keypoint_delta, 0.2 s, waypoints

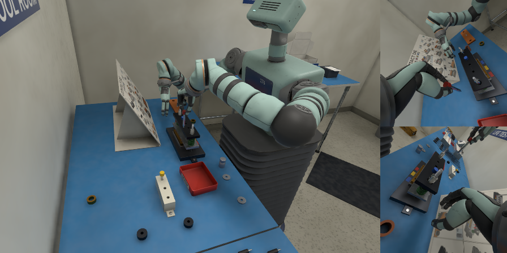R -76 520 946, -1 100 0, 2 0 -100, 38, tips 13 14 104, 18 65 106, 3 64 106. L 10 392 722, 0 100 0, 63 0 -77, 3, tips 13 -28 104, 13 -52 105, 6 -37 53. Base. Camera 619, 4 53 85, 100 -7 0

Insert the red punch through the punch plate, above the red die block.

R500500500501500505499500496t500500501i500500500m500500500 L520502578497500504505500498t501490496i502510497m500500500 B500500501
